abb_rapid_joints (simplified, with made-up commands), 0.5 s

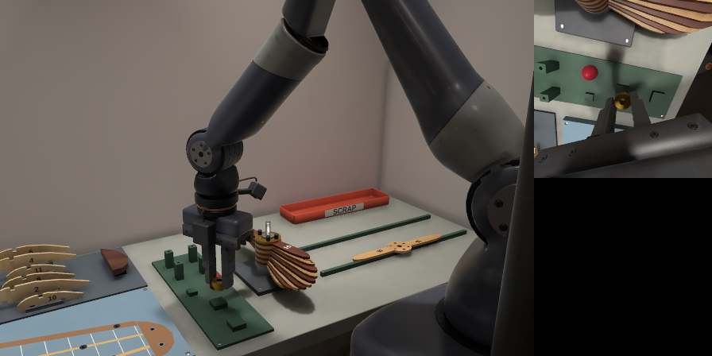R joints -33 44 95 0 41 -86, 423 233 60, 0 0 -100, -88 -47 0, 24. Torso joints 519. Base. Camera -277 539 476, 83 -47 -30, -50 -87 0
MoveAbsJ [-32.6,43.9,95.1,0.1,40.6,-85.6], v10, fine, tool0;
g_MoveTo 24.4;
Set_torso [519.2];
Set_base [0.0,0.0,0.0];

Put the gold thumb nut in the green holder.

MoveAbsJ [-32.6,47.3,94.7,0.1,37.7,-74.8], v50, fine, tool0;
g_MoveTo 18.6;
Set_base [0.1,-0.1,0.0];
